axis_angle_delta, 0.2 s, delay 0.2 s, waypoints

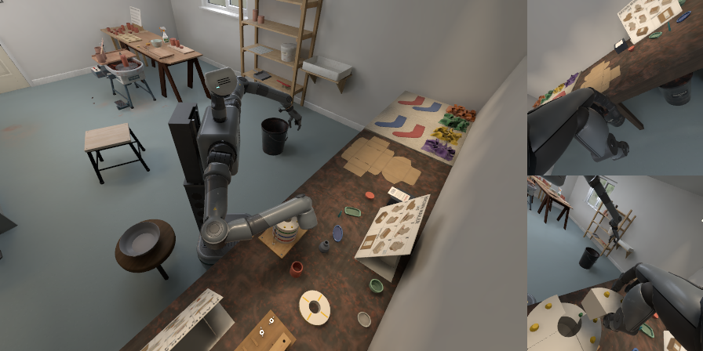R 430 -264 975, 2 30 -95, 24 92 30, 22, tips 15 19 123, 26 69 125, 6 45 63, -14 43 56. L 518 539 907, 3 -4 -100, -90 44 -5, 31, tips 16 -14 123, 26 -78 125, 6 -44 75, -13 -40 66. Base. Camera 208 -891 1859, 4 69 -72, 100 -2 4

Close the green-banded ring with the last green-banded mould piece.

right position: -2.1 2.8 0.2; rotation: 0.15 0.13 0.98 2.5; gripper: 0.7; thumb: 0.5 2.3 -0.5; index: -0.2 -2.0 -0.6; middle: 0.0 0.0 0.0; ring: 0.0 0.0 0.0
left position: 0.0 0.0 0.0; rotation: -0.76 0.65 -0.07 0.2; gripper: 3.1; thumb: 0.0 0.0 0.0; index: 0.0 0.0 0.0; middle: 0.0 0.0 0.0; ring: 0.0 0.0 0.0
